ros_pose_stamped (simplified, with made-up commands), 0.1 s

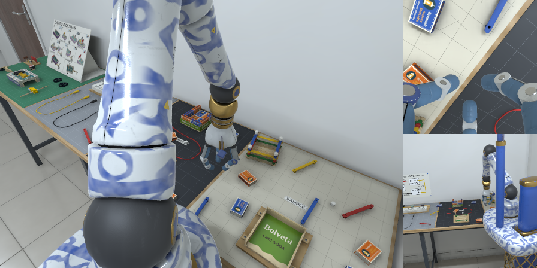R 440 -17 97, -3 1 -100, 25 97 0, 30, tips 0 -23 146, 20 12 146, -20 11 146. Base. Camera -73 -134 614, 75 25 -61, 32 -95 0
pose: {position: {x: 0.4398, y: -0.0171, z: 0.0972}, orientation: {x: -0.126, y: -0.992, z: -0.003, w: 0.015}}
gripper: {position: 0.0298}
thumb: {thumb_x: 0.0000, thumb_y: -0.0227, thumb_z: 0.1465}
index: {index_x: 0.0201, index_y: 0.0119, index_z: 0.1464}
middle: {middle_x: -0.0197, middle_y: 0.0112, middle_z: 0.1462}
base: {forward: 0.0000, left: 0.0000, turn_left: 0.000}

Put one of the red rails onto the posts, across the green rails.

pose: {position: {x: 0.4445, y: -0.0704, z: 0.0980}, orientation: {x: -0.169, y: -0.985, z: -0.001, w: 0.012}}
thumb: {thumb_x: 0.0000, thumb_y: -0.0226, thumb_z: 0.1464}
index: {index_x: 0.0192, index_y: 0.0114, index_z: 0.1464}
middle: {middle_x: -0.0193, middle_y: 0.0106, middle_z: 0.1456}
